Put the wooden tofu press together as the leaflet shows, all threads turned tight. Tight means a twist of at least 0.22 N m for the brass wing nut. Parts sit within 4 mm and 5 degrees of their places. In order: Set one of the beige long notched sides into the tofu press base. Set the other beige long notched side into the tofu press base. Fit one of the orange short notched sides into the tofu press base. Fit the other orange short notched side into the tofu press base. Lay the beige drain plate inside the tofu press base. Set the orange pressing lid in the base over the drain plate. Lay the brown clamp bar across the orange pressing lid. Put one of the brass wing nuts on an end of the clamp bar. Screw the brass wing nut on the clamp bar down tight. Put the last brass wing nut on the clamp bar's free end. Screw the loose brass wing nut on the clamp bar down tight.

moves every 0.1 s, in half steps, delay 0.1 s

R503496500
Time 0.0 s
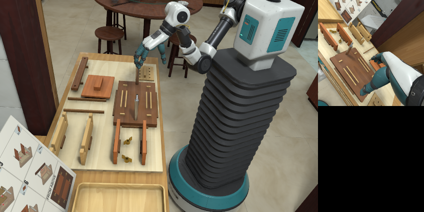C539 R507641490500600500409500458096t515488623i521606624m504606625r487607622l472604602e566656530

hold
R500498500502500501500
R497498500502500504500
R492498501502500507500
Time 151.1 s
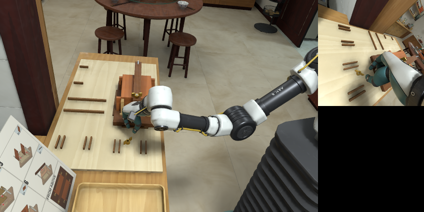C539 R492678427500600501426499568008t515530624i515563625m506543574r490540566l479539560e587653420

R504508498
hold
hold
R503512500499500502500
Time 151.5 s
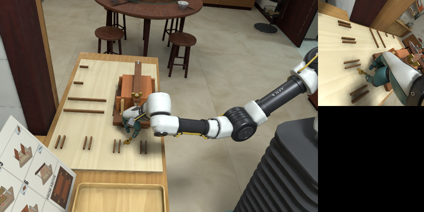C539 R492681427500600501427499568008t515530624i515563625m506543574r490540566l479539560e588653420

R503526500497502500500
R503534500t500503499i500497499m500500499l500500499
R501526498t500502501i500499501m499500500l500499500
R503516500t500503500i500498500m500500499l500500499
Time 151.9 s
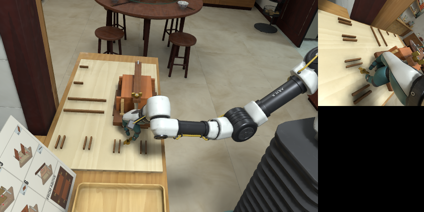C539 R492686427500600500427500569006t515531623i515562625m506543574r490540566l479539559e589654421

Rt500506499i501495499m500500497r500501498l500500498
Rt499500500i500501500m500500501r500500501l501500500
Rt499503501i500498501m500500501r500500501
Rt500501501
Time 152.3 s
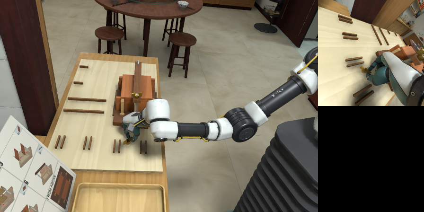C539 R492687427500600500427500569002t515535624i516560625m506543573r490540565l479539558e589655421

Rt500504500i500496500l500500501
Rt501505500i501494500
Rt500505500i501494500
Rt500504500i501494500
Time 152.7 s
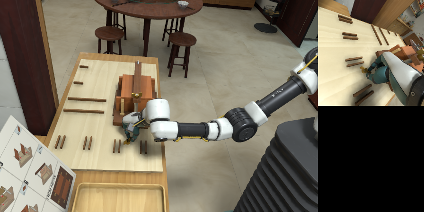C539 R492688427500600500427500569000t515538625i516556626m506543574r490540566l479539560e589655421

R503492497t500502499
R503470497t501506498i501492497m500500499r500500499l500500499
R503440497t501511496i501490496m500500497r500500497l501500497
R501406498t502514495i502490496
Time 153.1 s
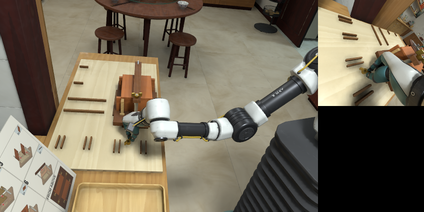C539 R492684427500600500427500569000t515538625i517552626m506543574r490540566l479539559e588654420

R503386500m500500497r500500497
R503376500t502513495i502492496m500500497r500500497l501500497
R503376505i501492496m500500497r500500497
R503380521502502501500
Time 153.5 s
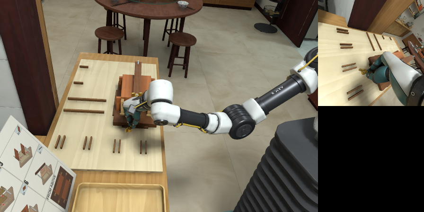C539 R492666427500600500427500569000t515538625i518551625m506544570r490540563l479539556e584649419

R505390544500506503500i501493497m500500497r500500497l500500498
R506420576499510504500
R509450600498512506500
R508478617498514506500i500494497m500500497r500501498l500501499
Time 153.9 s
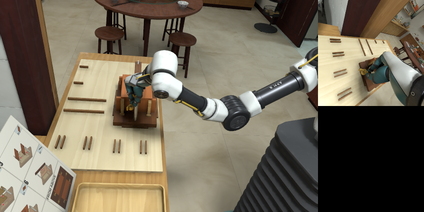C539 R493646435498600499430499571000t515537625i518551625m506544567r490540559l479539553e578642423

R509492618498514506500
R508498620499514507500
R509498618499514507500i501494497m500501499r499501499l500501499
R509500618499514507500
